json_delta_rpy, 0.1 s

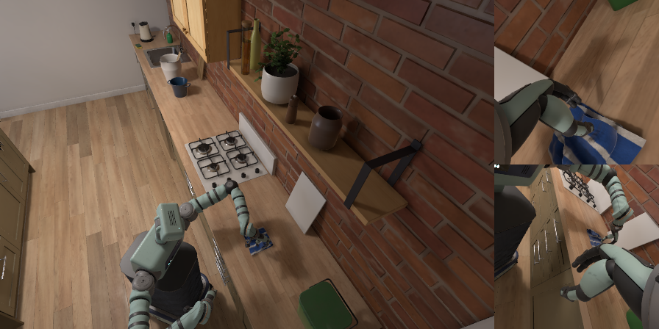R 432 -168 147, -1 0 -100, 0 100 0, 40, tips 12 13 104, 18 66 105, 3 66 106. L 577 254 57, 1 0 -100, -92 -38 -1, 40, tips 13 -13 105, 18 -65 105, 4 -65 105. Camera 697 -514 1590, -21 65 -73, 94 34 3

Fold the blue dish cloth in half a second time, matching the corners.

{"right": {"grip": 0.50}, "left": {"position": {"x": -2.7, "y": 1.5, "z": 0.3}, "rotation": {"roll": 0.0, "pitch": 0.0, "yaw": -3.1}, "grip": 0.51}}
